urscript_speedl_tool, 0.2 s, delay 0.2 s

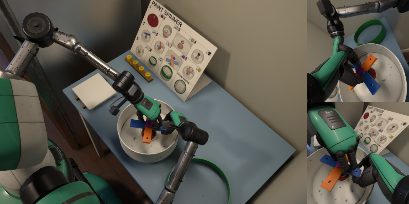R 50 980 499, -47 88 4, 8 -1 100, 14, tips 16 26 124, 15 65 126, 7 45 63, -10 43 56, -22 42 51. L -11 953 502, -1 100 2, -90 -1 44, 38, tips 15 -20 125, 24 -73 125, 6 -73 125, -10 -40 65, -22 -40 59. Base. Camera 1096, 1 85 53, 100 -1 0

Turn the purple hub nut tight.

speedl(in_tool([0.000, 0.000, 0.000, 0.00, 0.00, 0.00]), a=5) # right
rq_move(253) # right
set_thumb([0.000, 0.000, 0.000]) # right
set_index([0.000, 0.000, 0.000]) # right
set_middle([0.000, 0.000, 0.000]) # right
set_ring([0.000, 0.000, 0.000]) # right
set_little([0.000, 0.000, 0.000]) # right
speedl(in_tool([0.004, 0.002, -0.001, -0.01, 0.04, -1.59]), a=5) # left
rq_move(152) # left
set_thumb([0.000, 0.000, 0.000]) # left
set_index([0.000, 0.000, 0.000]) # left
set_middle([0.000, 0.000, 0.000]) # left
set_ring([0.000, 0.000, 0.000]) # left
set_little([0.000, 0.000, 0.000]) # left
set_base([0.000, 0.000, 0.00])
